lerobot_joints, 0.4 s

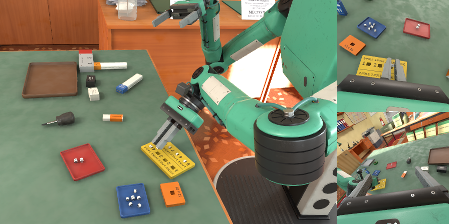R joints 32 23 -13 134 -129 76 22, 547 -104 264, 66 70 -27, 64 -72 -28, 110. L joints 86 38 -106 121 -143 102 121, 571 217 47, 59 43 -68, 58 -81 -1, 9. Torso joints 473. Camera 633 820 568, -11 -82 -57, -99 6 10
{"right_j1.pos": 32.0, "right_j2.pos": 23.0, "right_j3.pos": -13.0, "right_j4.pos": 134.4, "right_j5.pos": -128.9, "right_j6.pos": 75.7, "right_j7.pos": 21.6, "right_grip.pos": 100, "left_j1.pos": 85.7, "left_j2.pos": 38.4, "left_j3.pos": -105.7, "left_j4.pos": 121.4, "left_j5.pos": -142.6, "left_j6.pos": 101.6, "left_j7.pos": 121.2, "left_grip.pos": 8, "t1.pos": 472.7}

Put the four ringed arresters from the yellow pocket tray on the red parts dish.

{"right_j1.pos": 32.1, "right_j2.pos": 23.0, "right_j3.pos": -12.9, "right_j4.pos": 134.4, "right_j5.pos": -128.9, "right_j6.pos": 75.8, "right_j7.pos": 21.7, "right_grip.pos": 100, "left_j1.pos": 88.9, "left_j2.pos": 40.6, "left_j3.pos": -107.1, "left_j4.pos": 114.4, "left_j5.pos": -145.6, "left_j6.pos": 88.5, "left_j7.pos": 109.9, "left_grip.pos": 6, "t1.pos": 472.1}
